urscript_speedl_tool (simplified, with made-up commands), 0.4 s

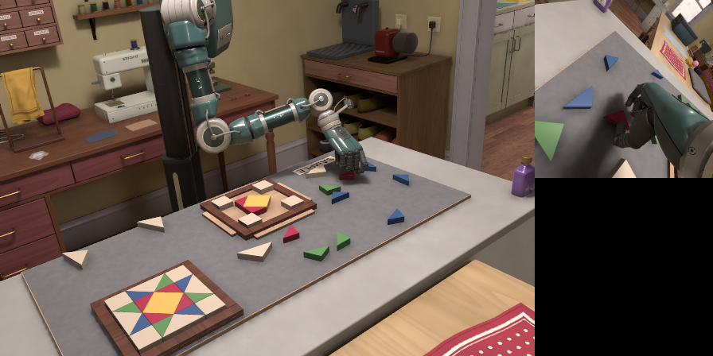R 187 633 1346, 0 100 1, 60 1 -80, 22, tips 16 21 106, 17 73 107, 6 44 74, -10 40 66, -21 39 59. Base. Camera 664, -4 42 90, 100 9 0

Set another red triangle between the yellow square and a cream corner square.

speedl(in_tool([0.000, 0.001, 0.026, 0.00, 0.00, -0.02]), a=5)
rq_move(196)
set_thumb([0.000, 0.000, 0.000])
set_index([0.000, 0.000, 0.000])
set_middle([0.000, 0.000, 0.000])
set_ring([0.000, 0.000, 0.000])
set_little([0.000, 0.000, 0.000])
set_base([0.000, 0.000, 0.000])
